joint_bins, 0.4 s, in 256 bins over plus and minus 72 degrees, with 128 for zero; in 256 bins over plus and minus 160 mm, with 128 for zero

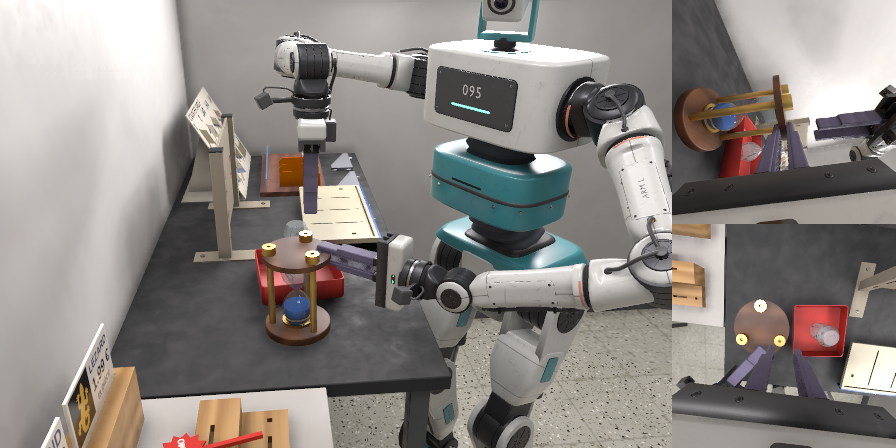R joints 100 26 -88 94 -82 95 99, 466 -85 240, 3 0 -100, -50 -87 -2, 34. L joints 51 47 -90 105 -126 -19 91, 471 -27 161, 42 -91 0, 0 0 100, 10. Torso joints 388. Base. Camera 977 748 645, -51 -75 -42, -83 56 0

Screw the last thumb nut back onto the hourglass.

135 149 136 170 129 125 150 68 131 129 133 133 133 136 127 3 128 128 128 128
